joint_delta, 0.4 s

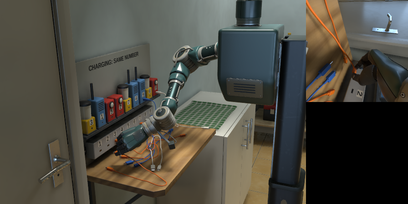R joints 74 25 -124 107 -17 -51 44, 509 57 66, 78 -10 -62, 13 99 0, 4, tips 14 34 124, 16 61 126, 7 45 63, -10 42 56, -22 42 51. Torso joints 824. Base. Camera -146 1043 625, 43 -85 -29, -90 -44 -3

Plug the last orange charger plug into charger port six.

R616591490672577470453496t503519493i503482492m500500500r500500500l501499501 B500500500
